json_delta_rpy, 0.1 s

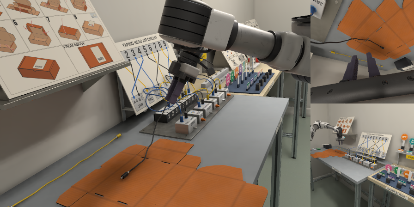R 653 -9 177, 33 39 -86, -77 64 -1, 22. Base. Camera 219 797 458, 50 -81 -30, -86 -50 -9

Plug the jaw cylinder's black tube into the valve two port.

{"arm": {"position": {"x": 5.8, "y": 27.4, "z": -10.2}, "rotation": {"roll": -0.1, "pitch": 0.0, "yaw": 4.6}}}
